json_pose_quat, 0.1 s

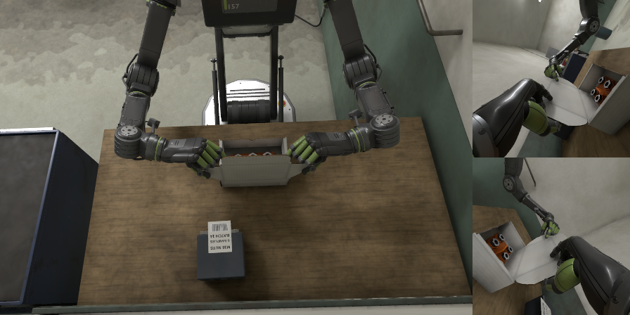R 586 -106 1001, 42 60 -68, -23 79 56, 31, tips 14 16 124, 15 79 125, 6 44 74, -10 40 66, -21 39 60. L 585 103 1002, 44 -61 -66, 23 78 -58, 30, tips 14 -16 124, 15 -78 126, 6 -44 74, -10 -40 66, -21 -39 59. Base. Camera 888 -31 1774, -39 -3 -92, 2 100 -4
{"right": {"position": [0.586, -0.106, 1.001], "rotation": [0.246, -0.041, 0.915, 0.318], "gripper": 0.031, "thumb": [0.014, 0.016, 0.124], "index": [0.015, 0.079, 0.125], "middle": [0.006, 0.044, 0.074], "ring": [-0.010, 0.040, 0.066], "little": [-0.021, 0.039, 0.060]}, "left": {"position": [0.585, 0.103, 1.002], "rotation": [0.255, 0.034, 0.910, -0.326], "gripper": 0.030, "thumb": [0.014, -0.016, 0.124], "index": [0.015, -0.078, 0.126], "middle": [0.006, -0.044, 0.074], "ring": [-0.010, -0.040, 0.066], "little": [-0.021, -0.039, 0.059]}, "base": [0.000, 0.000, 0.000]}

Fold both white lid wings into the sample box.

{"right": {"position": [0.580, -0.105, 1.002], "rotation": [0.239, 0.074, 0.922, 0.295], "gripper": 0.023, "thumb": [0.015, 0.023, 0.124], "index": [0.015, 0.072, 0.125], "middle": [0.006, 0.044, 0.073], "ring": [-0.010, 0.040, 0.065], "little": [-0.021, 0.040, 0.059]}, "left": {"position": [0.577, 0.101, 1.003], "rotation": [0.248, -0.078, 0.916, -0.307], "gripper": 0.024, "thumb": [0.015, -0.023, 0.123], "index": [0.015, -0.072, 0.125], "middle": [0.006, -0.044, 0.073], "ring": [-0.010, -0.041, 0.066]}}
